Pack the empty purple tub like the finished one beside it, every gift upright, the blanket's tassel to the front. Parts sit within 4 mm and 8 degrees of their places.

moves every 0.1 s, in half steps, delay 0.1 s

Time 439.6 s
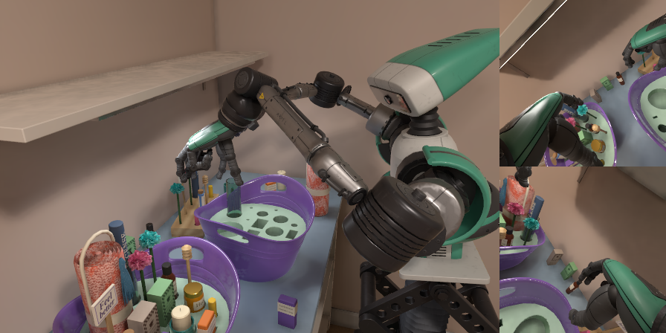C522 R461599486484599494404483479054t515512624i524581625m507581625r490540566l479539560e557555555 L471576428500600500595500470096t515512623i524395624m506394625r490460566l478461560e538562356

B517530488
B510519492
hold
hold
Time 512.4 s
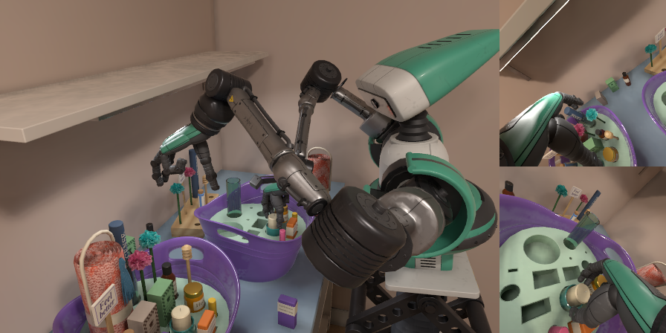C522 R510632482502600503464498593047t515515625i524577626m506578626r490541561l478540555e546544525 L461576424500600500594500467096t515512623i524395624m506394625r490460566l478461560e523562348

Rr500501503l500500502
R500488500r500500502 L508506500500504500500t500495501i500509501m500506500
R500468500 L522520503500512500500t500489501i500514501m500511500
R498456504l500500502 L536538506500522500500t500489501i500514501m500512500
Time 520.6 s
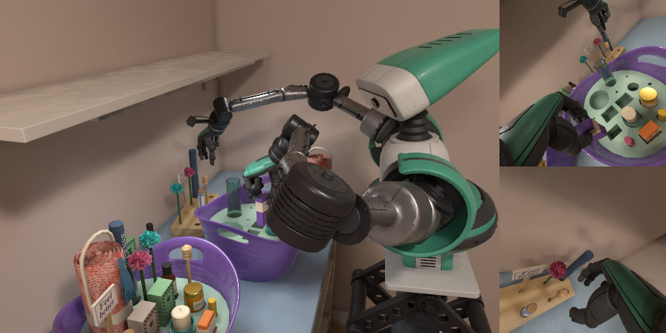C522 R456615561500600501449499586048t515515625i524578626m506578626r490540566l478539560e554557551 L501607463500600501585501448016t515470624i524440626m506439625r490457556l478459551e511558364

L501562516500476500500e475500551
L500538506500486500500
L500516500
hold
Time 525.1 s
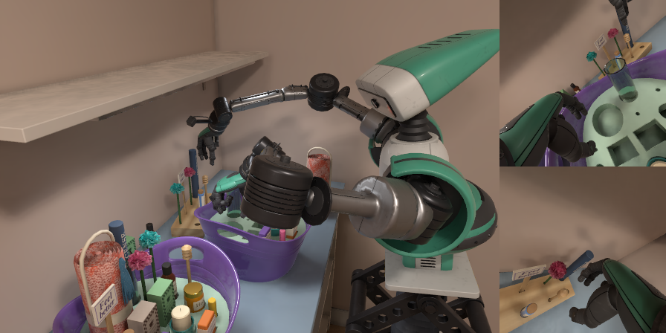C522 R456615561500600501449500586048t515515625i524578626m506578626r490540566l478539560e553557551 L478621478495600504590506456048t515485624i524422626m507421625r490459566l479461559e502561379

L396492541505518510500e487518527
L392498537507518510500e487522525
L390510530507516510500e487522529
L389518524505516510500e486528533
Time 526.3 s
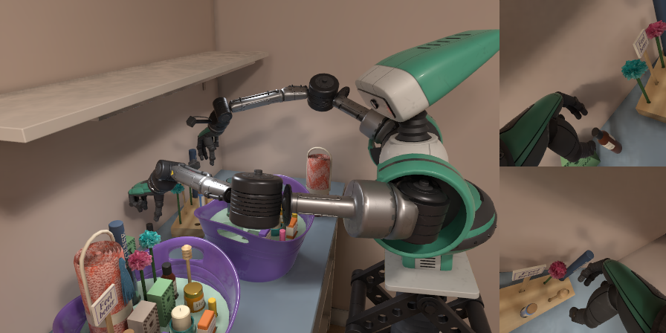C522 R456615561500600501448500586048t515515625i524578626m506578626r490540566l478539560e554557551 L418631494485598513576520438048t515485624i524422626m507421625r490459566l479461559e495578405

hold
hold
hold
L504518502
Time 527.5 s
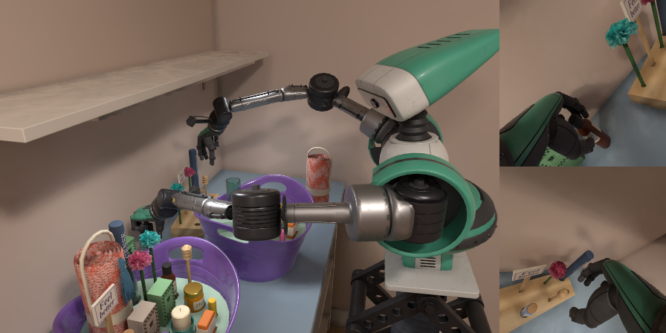C522 R456615561500600501448500586048t515515625i524578626m506578626r490540566l478539560e554557551 L417650495484598514576521438036t515479625i524430625m507427625r490459566l479461559e496587409

Lt500496500i499505500m500505500
Lt500498500i499501500m500505500
L500498500t500500499m500506500
L500488500m500503500
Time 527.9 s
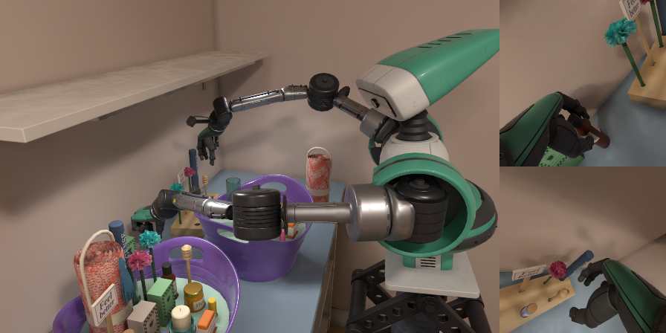C522 R456615561500600501448500586048t515515625i524578626m506578626r490540566l478539560e554557551 L417650495484598514576521438028t515477625i524434626m507433626r490459566l479461559e496587409

L500478500t501491499i500506499m500502499r500500499
L500472500t501485497i499508498m499503498r500500497l500500497
L502476500
L500484500t501486497i499508498m500505498r500500497
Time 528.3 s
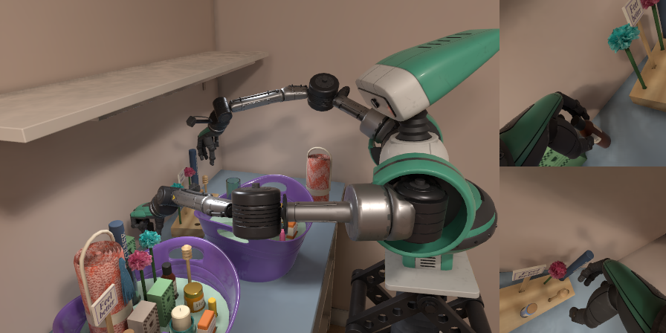C522 R456615561500600501448500586048t515515625i524578626m506578626r490540566l478539560e554557551 L417647495484598514576521438026t515476624i524435626m506435625r490459565l479461559e495586409

L500492500t502485497r500500497l501499498
Lt502484496i499510497m500506497l501499498
Lt502482495m499507497r500500497l501499498
Li498511496r500500497l500500498
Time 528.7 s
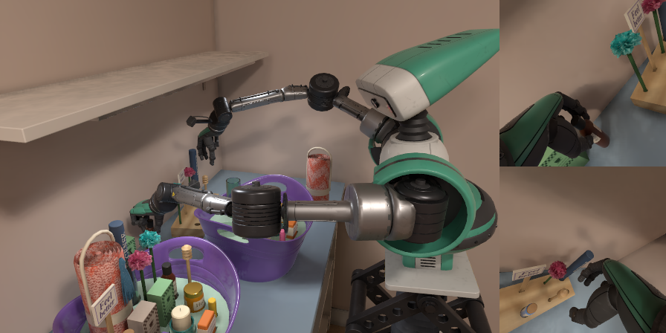C522 R456615561500600501448500586048t515515625i524578626m506578626r490540566l478539560e554557551 L417645495484598514576521438025t514475624i524435626m507435625r490459561l479460555e495585408

L502486500i498510497l500500498
L504466500r500499497l500500498
L510438499
L520414499l500499498
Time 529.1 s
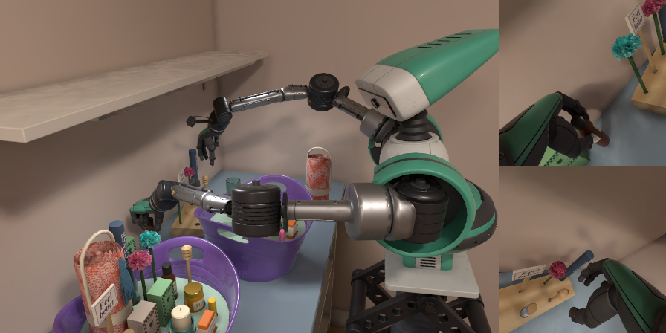C522 R456615561500600501448500586048t515515625i524578626m506578626r490540566l478539560e554557551 L418641495484598514576521438025t514475624i524435626m506435625r490459558l479460553e495582407

L534400500e502442470
L550400499r499499499e506436462
L564406497498504498500e510440456
L576416498498508498500
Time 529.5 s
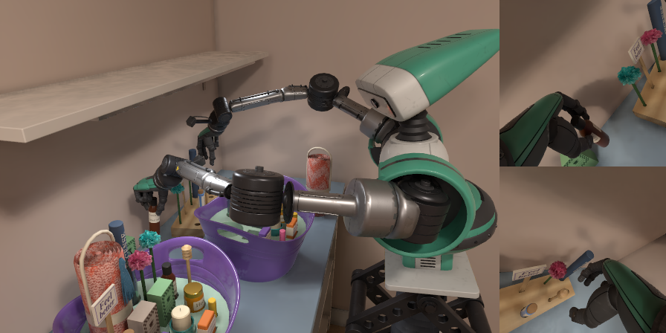C522 R456615561500600501448500586048t515515625i524578626m506578626r490540566l478539560e554557551 L424624495483598514576522438025t514475624i524435626m506435625r490458557l478459551e496574402

L586426496498516498500
L592436493500522498500
L597442489500528496500e515474447
L601450487498530496500e517478447
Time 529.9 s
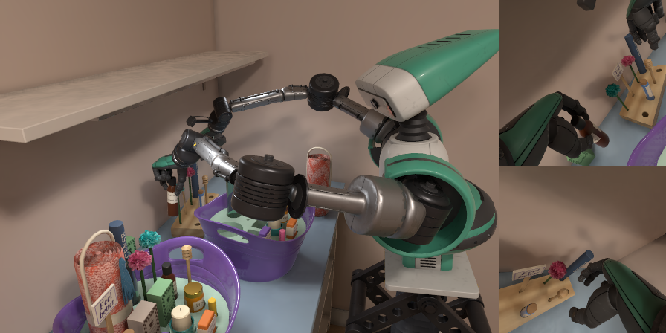C522 R456615561500600501448500586048t515515625i524578626m506578626r490540566l478539560e554557551 L440609494485598515569521431025t514475624i524435626m506435625r490458556l478459551e498565391

L605456485498534496500e517486449
L609468485498536496500e514496453
L609480489498536496500e512502459
L610492500498536496500e509500472
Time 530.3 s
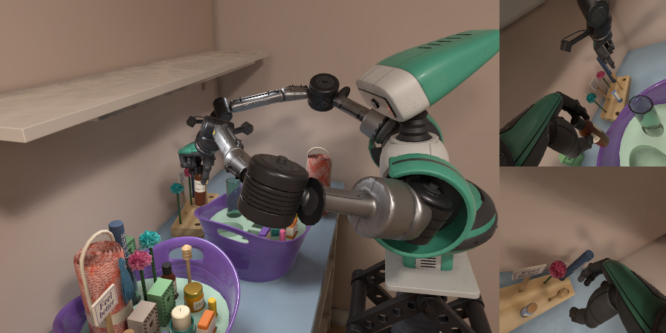C522 R456615560500600501448500586048t515515625i524578626m506578626r490540566l478539560e553557551 L461601491490598516553519417025t514475624i524435626m506435625r490458556l478459551e501562381

L609508516498534494500
L604518535498532494500
L598524551498530496500
L591530561498526498500i498511497m501506498r500499499
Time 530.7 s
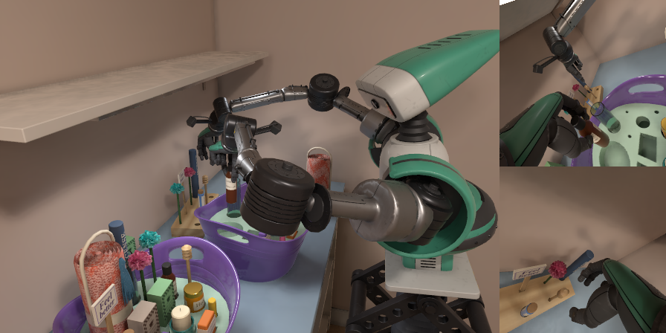C522 R456615560500600501448500586048t515515625i524578626m506578626r490540566l478539560e554557551 L483601493496599517533517407025t514475624i524435626m506435625r490458556l478459551e502563378

L579530560500520498500e487496553
L563526553500512498500e492490548
L542528536
L523532519
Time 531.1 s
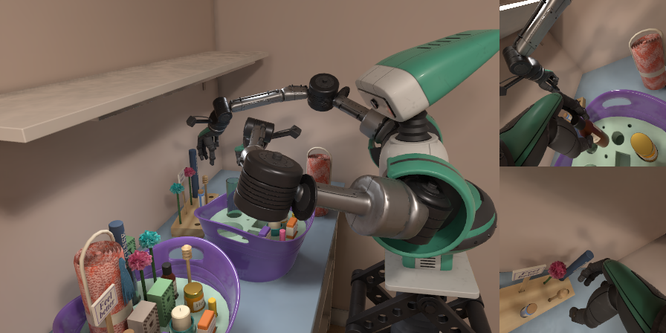C522 R456615561500600501448500586048t515515625i524578626m506578626r490540566l478539560e554557551 L499607505500599516519516403025t514475624i524435626m507435625r490457556l478459551e500562388

L510536506
L502538500
L500532500
hold
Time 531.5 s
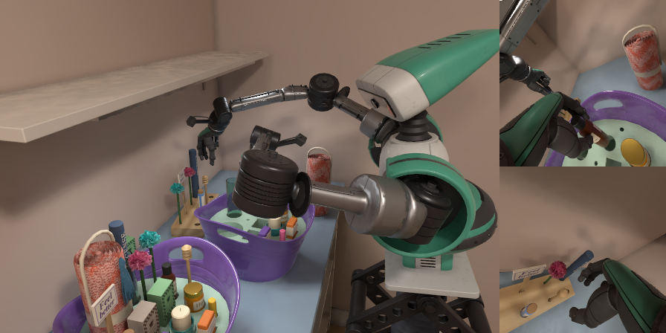C522 R456615561500600501448500586048t515515625i524578626m506578626r490540566l478539560e554557551 L502614508500599516519516403025t514475624i524435626m507435625r490457556l478459551e499564392

hold
hold
hold
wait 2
L500498498
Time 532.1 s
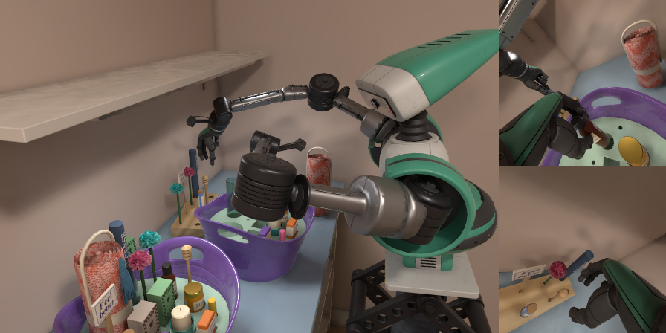C522 R456615561500600501448500586048t515515625i524578626m506578626r490540566l478539560e554557551 L502617508500599516519516403025t514475624i524435626m507435625r490457556l478459551e498565392

hold
hold
Lt503482495
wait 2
L504502502
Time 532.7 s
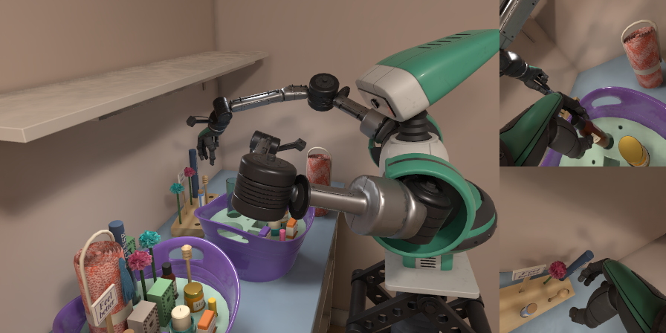C522 R456615561500600501448500586048t515515625i524578626m506578626r490540566l478539560e554557551 L502616508500599516519516403025t515475624i524435626m507435625r490457556l478459551e498565391

L506506502500500498500
L506512500
L502516500
L500520500
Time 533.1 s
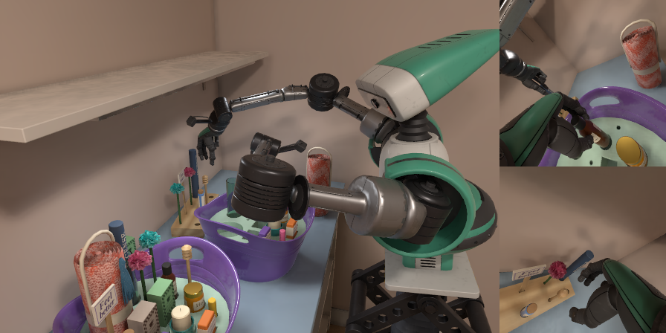C522 R456615561500600501448500586048t515515625i524578626m506578626r490540566l478539560e554557551 L503618508501599516519516403025t515475624i524435626m507435625r490457556l478459551e498566392

L500524500
L502532500e498508506
L502538500
L502532500
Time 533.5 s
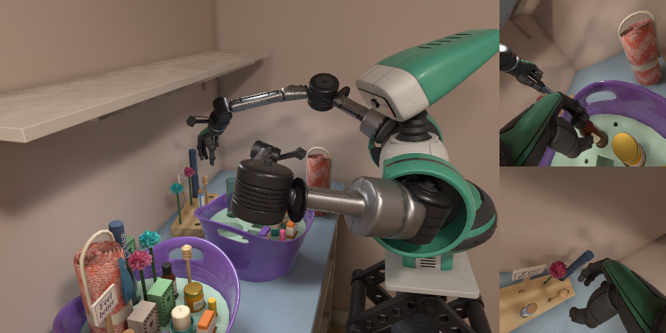C522 R456615561500600501448500586048t515515625i524578626m506578626r490540566l478539560e554557551 L503624508501599516519516403025t515475624i524435626m507435625r490457556l478459551e497568392

L500522498
hold
L500502500
hold
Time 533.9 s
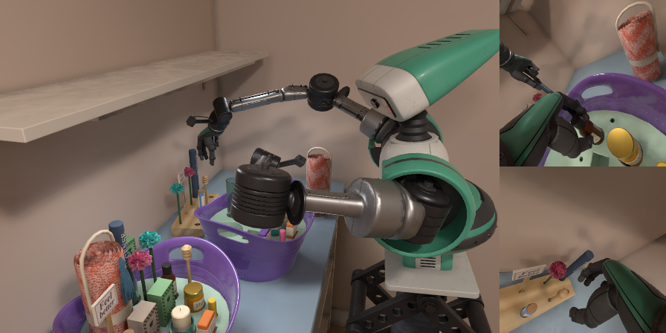C522 R456615561500600501448500586048t515515625i524578626m506578626r490540566l478539560e554557551 L503628508501599516519516403025t515475624i524435626m507435625r490457556l478459551e497570393

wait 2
Lt501491498i499506498m500503499
Lt501500500i500501500m500501500
Lt500501500i500499500m500499500
Lt500501500i500498500m500498500
Lt500501500i500497500m500497500
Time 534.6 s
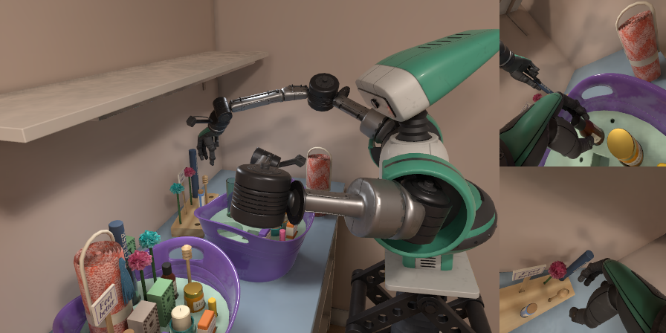C522 R456615561500600501448500586048t515515625i524578626m506578626r490540566l478539560e554557551 L503628508501599516519516403028t515477625i524434626m507434625r490457556l478459551e497570393

Lt500502500i500497500m500497500
Lt500507500i500490500m500492500r500501504l500500502
L502500498498500500500t500505500i500492500l500501503
Li500494499r500502507l501502506
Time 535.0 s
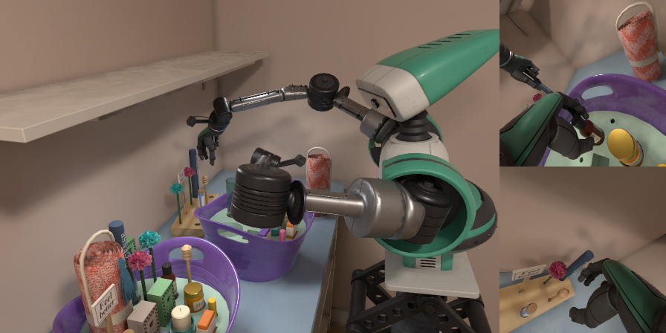C522 R456615561500600501448500586048t515515625i524578626m506578626r490540566l478539560e554557551 L503628508501599516519516403034t515479625i524430626m507430625r490457556l478459551e497570393

L500500500l501502505
Lr500500503l500500503
L500500500r500500502l500500502
L502488500r500500502l500500502
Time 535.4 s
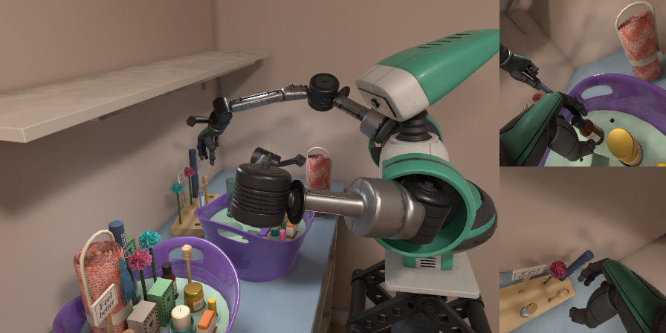C522 R456615561500600501448500586048t515515625i524578626m506578626r490540566l478539560e554557551 L503628508501599515519515403043t515483625i524424625m507425625r490459563l479461557e497569393

L502468500
L500446500r500500502
Re500500500 L500432500i500501500r500501501e508470492
L490426494t500505500i500495500m499494500e510468491
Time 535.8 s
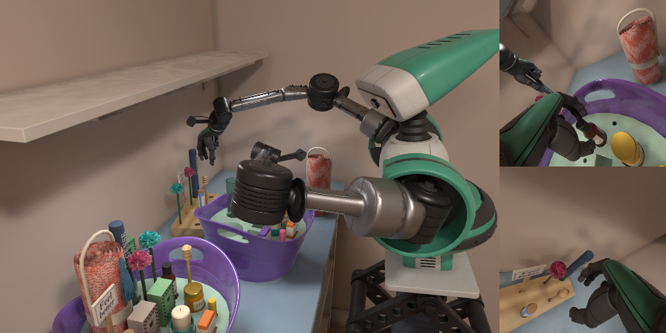C522 R456615561500600501448500586048t515515625i524578626m506578626r490540566l478539560e554557551 L503621508501599515519515403044t515483625i524424625m507425625r490459565l478461559e498566392

L477426485t500511500i500489500m499488500
L453442472498494500500
L430460456496488504500m500493500
L415480446494482504500
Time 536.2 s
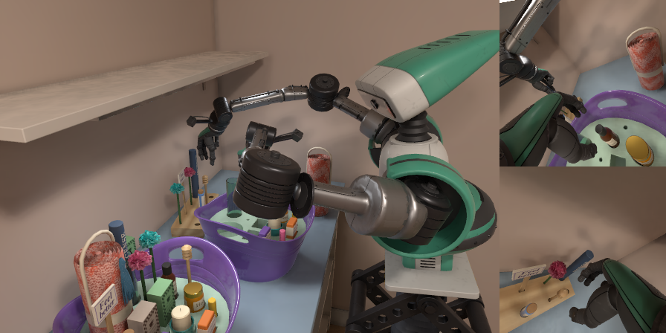C522 R456615561500600501448500586048t515515625i524578626m506578626r490540566l478539560e554557551 L498609505500599515520515403061t515491625i524415625m506415625r490460566l478461559e499563389

L409492441492480506500e510496464
L407500441490478505500e510494470
L407506441490476507500
L409514441488474507500
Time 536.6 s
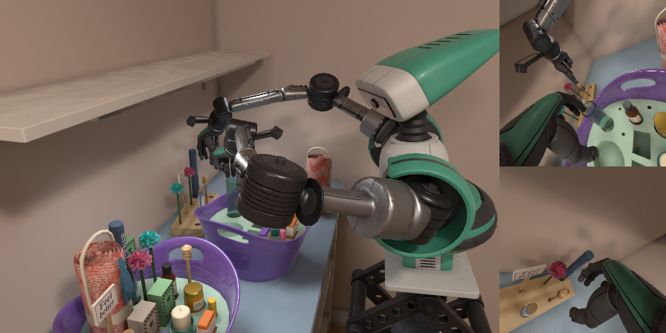C522 R456615560500600501448500586048t515515625i524578626m506578626r490540566l478539560e554557551 L480606494496599510533511406066t515494625i524413625m506413625r490460566l478461559e501562382

L409518441488472507500
L409522443488470509500
L411526443488470509500e502498496
L411532445488472509500e500496504
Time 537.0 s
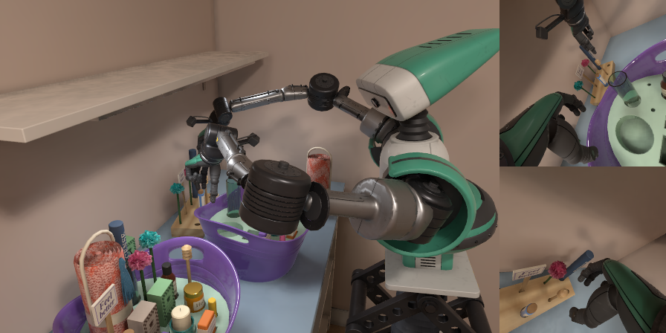C522 R456615561500600501448500586048t515515625i524578626m506578626r490540566l478539560e554557551 L461610482490599500550505414066t515494625i524413625m506413625r490460566l478461559e502563378

L411532447488472509500
L410534449488472509500
L410538449488470507500
L408536449488472507500
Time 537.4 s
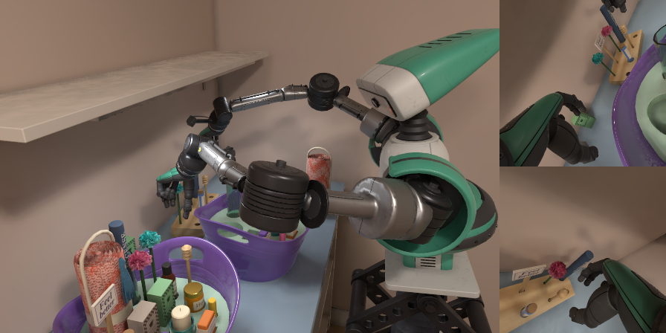C522 R456615561500600501449500586048t515515625i524578626m506578626r490540566l478539560e554557551 L442616470485598489566502425066t515494625i524413625m506413625r490460566l478461559e501564380

L408536451488474509500
L408534451490476509500e488510533
L408536453490476507500
L410534453492478508500
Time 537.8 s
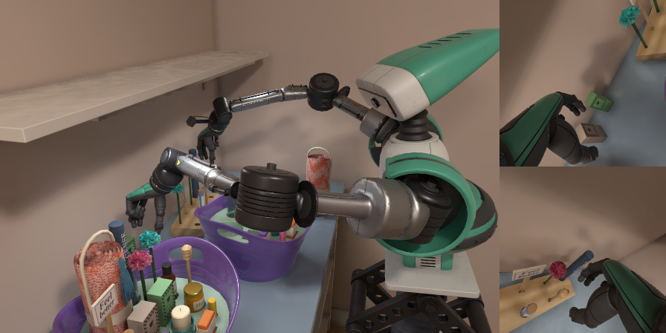C522 R456615561500600501449500586048t515515625i524578626m506578626r490540566l478539560e554557551 L424624460484596478579500439066t515494625i524413625m506413625r490460566l478461559e499567385

L414538458492482506500
L430536464494488506500
L451532475
L475522487
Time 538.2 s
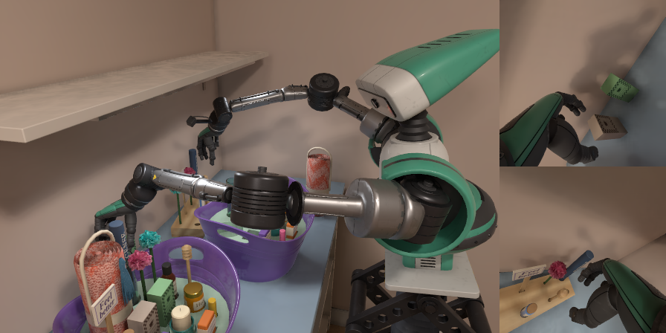C522 R456615561500600501449500586048t515515625i524578626m506578626r490540566l478539560e554557551 L406631451484594471586499450066t515494625i524413625m506413625r490460566l478461559e496573394

L490510496500500502500
hold
hold
hold
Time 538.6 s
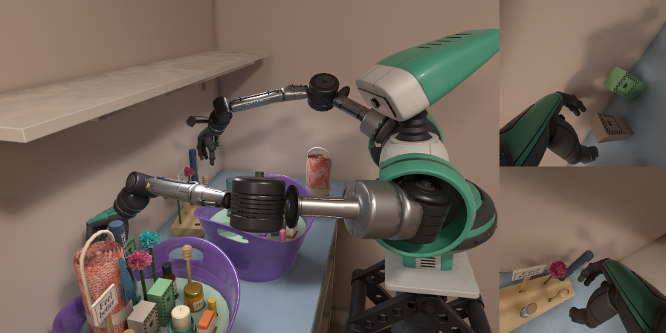C522 R456615560500600501448500586048t515515625i524578626m506578626r490540566l478539560e554557551 L403634449483594470587500450066t515494625i524413625m506413625r490460566l478461559e496575396

hold
L500512500
L502526502
L502542504
L500544504t500497500i500504500m500503500
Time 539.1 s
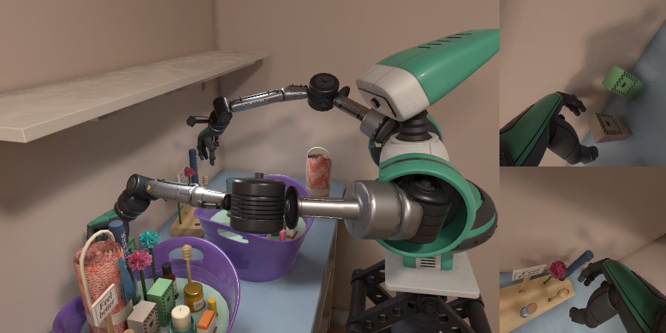C522 R456615561500600501448500586048t515515625i524578626m506578626r490540566l478539560e554557551 L403637449483594470587500450066t515494625i524413625m506413625r490460566l478461559e496576397

L500540502t500495500i500506500m500505500
L500528500m500505500
L502516500t500496500i500505500m500505500
Lt500496500i500505500m500505500e500494504
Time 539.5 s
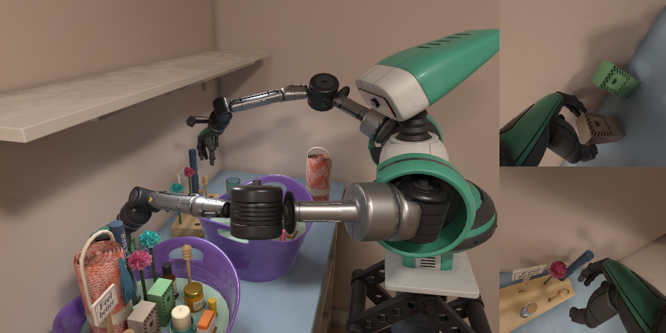C522 R456615561500600501448500586048t515515625i524578626m506578626r490540566l478539560e554557551 L403645450483594470587500450058t515490625i524418625m506417625r490460566l478461559e495580398

Lt500496500i500505500m500505500
L500496502t500496500i500505500m500505500
Lt500496500i500505500m500505500
Lt500501500i500499500m500505500
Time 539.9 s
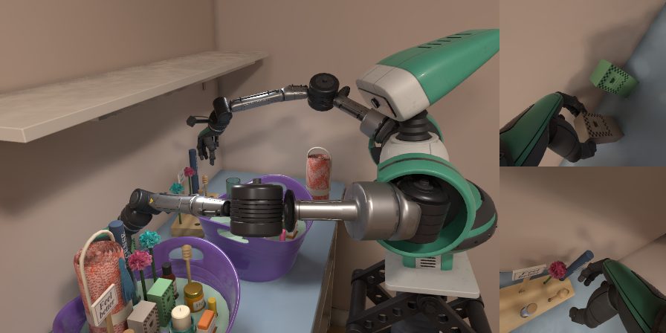C522 R456615561500600501448500586048t515515625i524578626m506578626r490540566l478539560e554557551 L403645450483594470587500450048t515486625i524424625m506423625r490460566l478461559e495579398

Lt500498500i500501500m500501500
L500498498t500492499i500502500m500502499r500499499l501500499
L500488500t501487499i499505500m500503499r500500497l501500497
L500478500t501489499
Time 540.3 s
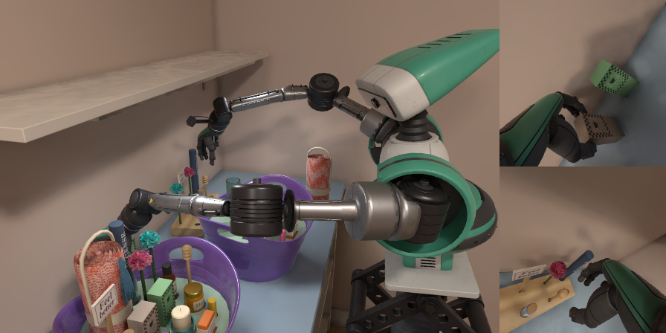C522 R456615561500600501448500586048t515515625i524578626m506578626r490540566l478539560e554557551 L403645450483594470587500450047t515486624i524424625m506424626r490460565l479461559e495579398

L500472500t501489499i499507499m500506499r500500497
L500476498r500500497l500500498
L502484500l500500498
Lr500500497l500499498
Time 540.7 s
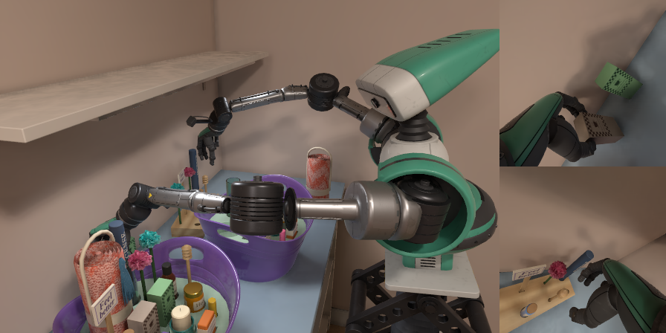C522 R456615561500600501448500586048t515515625i524578626m506578626r490540566l478539560e554557551 L403641450483594470587500450045t515485625i523425625m506424626r490460562l479461556e495578398

hold
Lr500499497l500499498
hold
L504490500500502500500
L514470503500508500500t500489498r500499498l500499498
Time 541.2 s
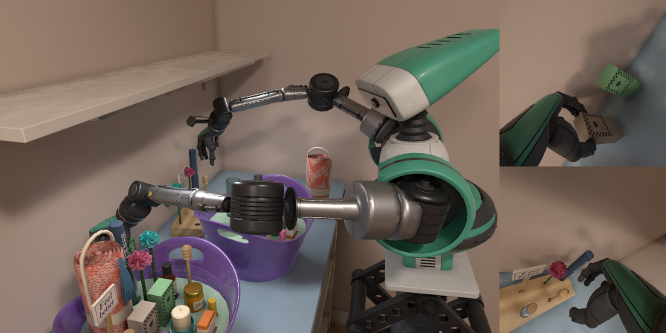C522 R456615561500600501448500586048t515515625i524578626m506578626r490540566l478539560e554557551 L403640450483594470587500450045t515485625i524425625m506424626r490459558l478459553e495577397

L532446508500514500500
L553428513500522500500
L571422518500528500500t500489499i500506499r499499499
L581420518500532498500e521456435
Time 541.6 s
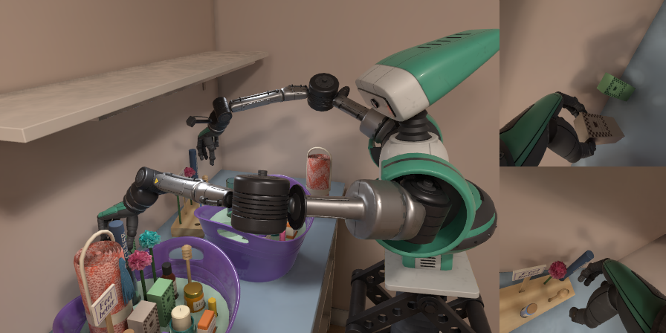C522 R456615561500600501448500586048t515515625i524578626m506578626r490540566l478539560e554557551 L410629452479594472580500440045t515485624i524425625m506424626r490459556l478458551e497572390

L585422520500534498500e527460439
L587422520500536498500e527468443
L587428520500538498500e527476447
L587426520500540498500e524480455
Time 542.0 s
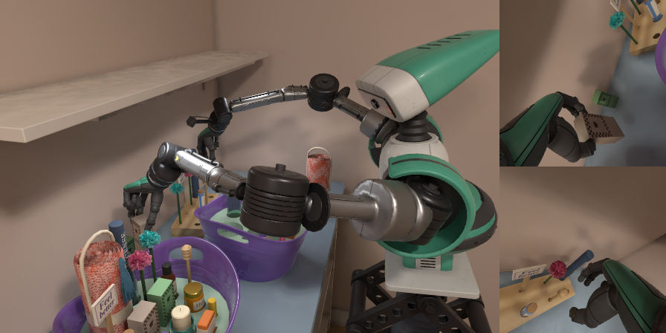C522 R456615561500600501448500586048t515515625i524578626m506578626r490540566l478539560e553557551 L427614456473594478564500423045t515485624i524425625m506424626r490458556l478458551e502565378

L585430520500542498500e522484463
L583430520500542498500e520488469
L581432522500542498500e517488475
L579432524500540498500e513490483
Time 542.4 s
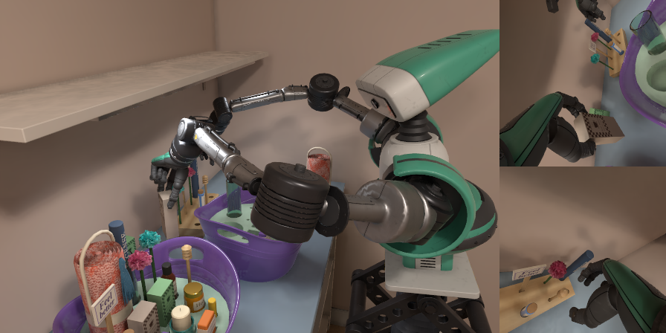C522 R456615560500600501448500586048t515515625i524578626m506578626r490540566l478539560e553557551 L444600460467594487539500408045t515485624i524425625m506424626r490458556l478458551e506561370

L583438528500540498500e511488489
L589448531500540498500e508490492
L592456535500542498500e506490496
L596462535500542498500
